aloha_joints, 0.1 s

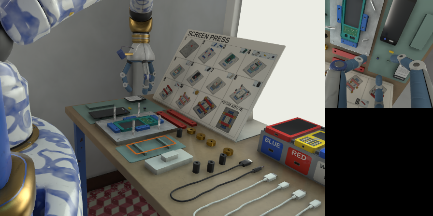R joints -110 -62 -127 74 -52 75 -15, 452 -377 80, -14 0 -99, 99 4 -14, 62, tips 0 -39 147, 33 19 146, -34 20 146. Torso joints 526. Base. Camera -441 -117 359, 88 -33 -35, -33 -94 6
[-1.928, -1.087, -2.219, 1.292, -0.906, 1.313, -0.262, 0.44, 0.000, -0.039, 0.147, 0.033, 0.019, 0.146, -0.034, 0.020, 0.146, 0.526, 0.000, 0.000, 0.000]

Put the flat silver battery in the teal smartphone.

[-1.947, -1.120, -2.220, 1.233, -0.874, 1.289, 0.071, 0.44, 0.000, -0.039, 0.147, 0.033, 0.019, 0.146, -0.034, 0.020, 0.146, 0.526, 0.000, 0.000, 0.000]
